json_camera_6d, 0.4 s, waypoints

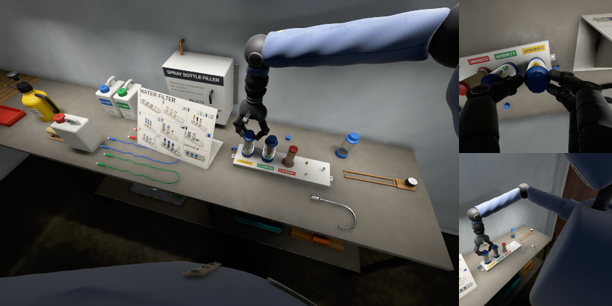R 91 -85 868, 0 60 80, -86 -40 31, 44, tips 0 -34 176, 15 33 178, -15 33 178. Base. Camera 825, 0 -60 -80
{"arm": {"position": [0.091, -0.085, 0.868], "rotation": [-0.506, 0.690, -0.518, -0.863, -0.402, 0.307], "gripper": 0.044, "thumb": [0.000, -0.034, 0.176], "index": [0.015, 0.033, 0.178], "middle": [-0.015, 0.033, 0.178]}, "base": [0.000, 0.000, 0.000]}

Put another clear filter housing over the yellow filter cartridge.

{"arm": {"position": [0.092, -0.085, 0.869], "rotation": [0.264, 0.769, -0.582, -0.964, 0.216, -0.153], "gripper": 0.044, "thumb": [0.000, -0.034, 0.176], "index": [0.015, 0.032, 0.178], "middle": [-0.015, 0.032, 0.178]}, "base": [0.000, 0.000, 0.000]}
